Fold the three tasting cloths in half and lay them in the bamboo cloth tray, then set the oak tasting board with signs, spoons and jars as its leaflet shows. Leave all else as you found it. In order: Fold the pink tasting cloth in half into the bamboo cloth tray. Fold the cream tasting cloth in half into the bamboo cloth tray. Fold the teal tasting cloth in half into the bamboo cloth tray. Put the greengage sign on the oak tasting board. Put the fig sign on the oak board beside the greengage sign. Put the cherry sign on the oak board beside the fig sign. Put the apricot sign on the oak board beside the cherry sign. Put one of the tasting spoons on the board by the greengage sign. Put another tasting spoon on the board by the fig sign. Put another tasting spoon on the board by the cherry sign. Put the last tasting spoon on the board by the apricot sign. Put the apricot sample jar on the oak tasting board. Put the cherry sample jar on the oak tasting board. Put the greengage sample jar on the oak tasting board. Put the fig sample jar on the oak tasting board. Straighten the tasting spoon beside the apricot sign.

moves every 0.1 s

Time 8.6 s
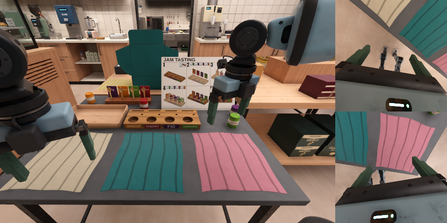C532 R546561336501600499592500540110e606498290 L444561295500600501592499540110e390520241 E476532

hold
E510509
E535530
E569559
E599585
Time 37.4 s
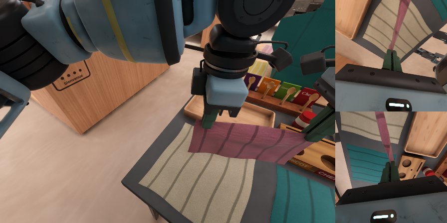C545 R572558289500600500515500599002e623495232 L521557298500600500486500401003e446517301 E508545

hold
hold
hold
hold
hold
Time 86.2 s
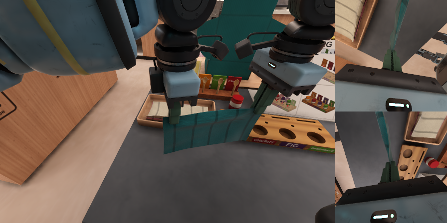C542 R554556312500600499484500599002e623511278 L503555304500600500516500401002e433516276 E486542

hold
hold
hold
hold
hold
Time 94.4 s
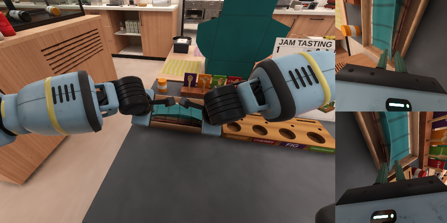C542 R535590337511581558515441579020e600517298 L484589346511581558485559421020e413538275 E486542

R498489492500500500504 L498489492500500500504e494490497
R498483488 L498483488e493487496
R497480484500500500505 L497479485500500500505
R497479484 L497479484
R498481485500500500505 L497481486500500500505
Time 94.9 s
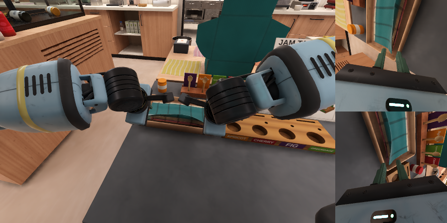C542 R534582330511581558515441579029e601512296 L483580340511581558485559421029e409532273 E486542

R498481487 L498481487
R498483488e501493496 L498482488
R499489492 L499489492
hold
hold
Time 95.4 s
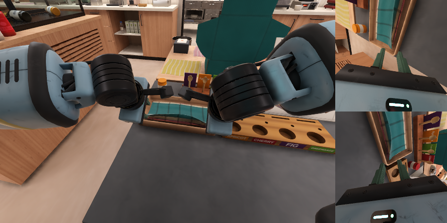C542 R533574325511581558515441579034e601508294 L482573335511581558485559421034e406528271 E486542

hold
L500500500
hold
R501499499499500500505
R511497492494500501500
R521494484489500502509
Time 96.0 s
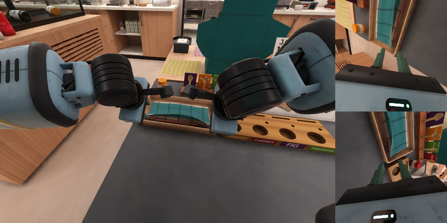C542 R536573323510584553516446583043e604508292 L482573335511581558485559421034e406528271 E486542

R527492480487500502500
R528492479487500502504 L502500500499500500497
R527492479486500502500 L509502503496500500500
R527492480486500502504 L517504506494500501497
R527492480486500502500 L522505506492500502500
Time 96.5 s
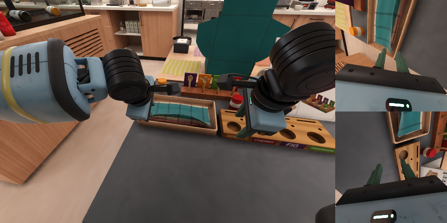C542 R551569311505595530518470594051e622512280 L487574336510584553484554417027e411528273 E486542

R527492480486500502505e525517480 L523504506492500502497
R527491480487500502500 L522504506492500501500
R527492479486500502504 L521505507492500501496
R527491479486500502500 L521505507492500502500
R525492481487500502500 L522504507493500502497e533501506
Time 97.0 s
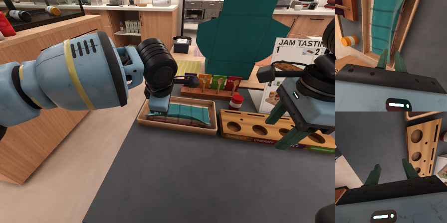C542 R565564300500600505518495598060e634521269 L499577340507592539483539410017e427529278 E486542

R515495488492500501500 L522504506493500501500e534500505
R505498496 L522504506492500501496
R500500500 L520504506493500501500
L516504505495500501500
hold
